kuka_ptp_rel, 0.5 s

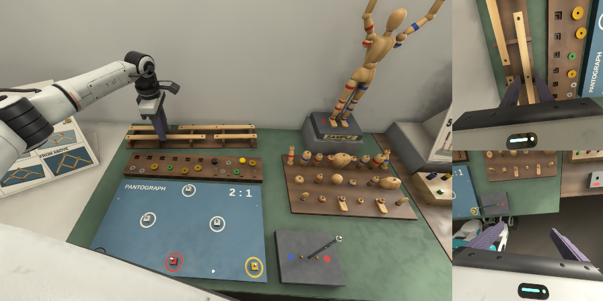R joints 101 85 -70 132 -67 112 -128, 280 -342 300, 0 0 -100, 0 -100 0, 128. L joints 69 43 -70 59 -105 86 -60, 571 389 65, 0 0 -100, -96 -29 0, 39. Torso joints 341. Base. Head 16 50. Camera 144 21 566, 62 18 -76, 28 -96 0

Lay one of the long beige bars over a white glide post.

L: PTP_REL {A1 -1.08, A2 -0.65, A3 -0.27, A4 -1.11, A5 -0.27, A6 -1.52, A7 -0.36}
